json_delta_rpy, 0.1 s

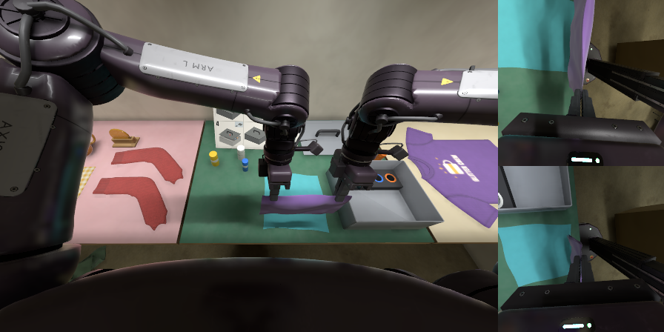R 323 -252 234, -34 0 -94, -94 0 34, 3. L 324 -71 236, -34 0 -94, -94 0 34, 2. Base. Head 0 55. Camera 128 -2 661, 57 0 -82, 0 -100 0

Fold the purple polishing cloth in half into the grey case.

{"right": {"position": {"x": -0.1, "y": 1.4, "z": 0.3}, "grip": 0.05}, "left": {"position": {"x": -0.1, "y": 1.3, "z": 0.1}, "grip": 0.01}, "base": {"forward": 0.1, "left": -6.5, "turn_left": 0.0}}
